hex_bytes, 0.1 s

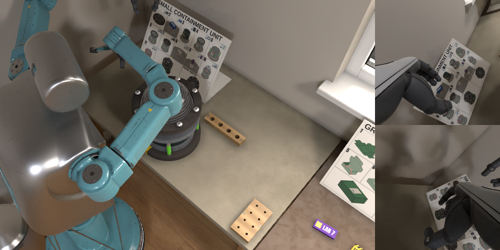R -240 1038 1032, 0 100 0, 4 0 100, 39, tips 15 10 116, 15 85 116, 7 43 74. L -157 928 1186, 0 100 0, -94 0 -33, 49, tips 16 -15 124, 21 -79 125, 4 -79 125. Base. Camera 2050, 0 82 57, 100 0 0

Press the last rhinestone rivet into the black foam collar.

done
